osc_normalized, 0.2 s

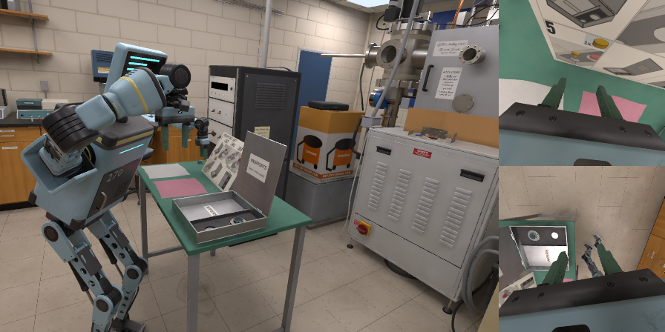R 468 -235 404, 0 0 -100, -56 -83 0, 56. L 272 582 129, 7 6 -100, 65 -76 0, 57. Base. Camera 846 -1036 625, -16 94 -30, 98 19 8

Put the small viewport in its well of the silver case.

[0.000, 0.000, 0.000, 0.000, 0.000, 0.000, -0.01, -0.151, 0.245, -0.001, 0.002, 0.010, 0.110, -0.04, 0.000, 0.000, 0.000]
